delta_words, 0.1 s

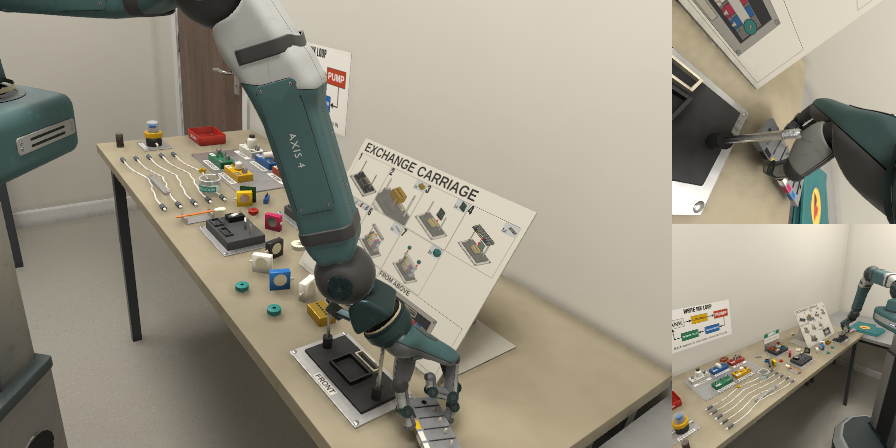R 164 514 514, 13 92 -38, 96 -1 29, 28, tips 15 16 124, 16 73 125, 6 45 63. Base. Camera 541, 3 42 91, 100 -7 0

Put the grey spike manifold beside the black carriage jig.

R down 6 tipaway 0 close 15t502522496i502478494m500500500 B500500500
